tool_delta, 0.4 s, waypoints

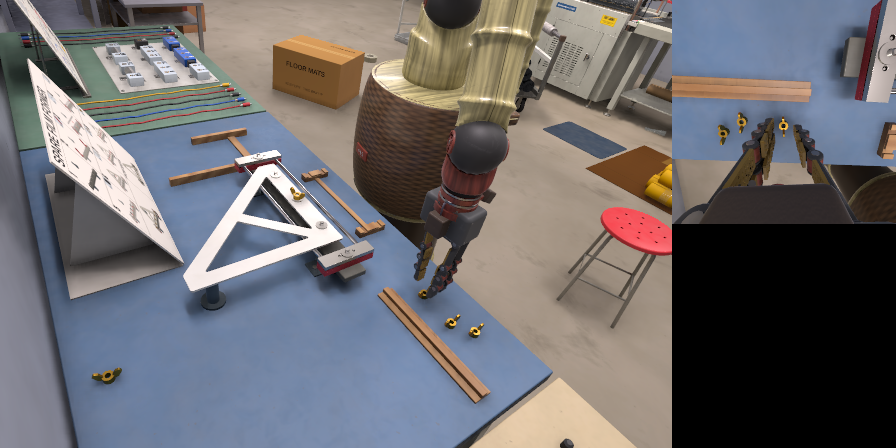R 236 553 552, 0 100 0, -62 0 78, 31. Base. Camera 605, 7 63 78, 99 -11 0

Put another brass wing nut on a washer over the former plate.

R500500530500500501500 B500500500
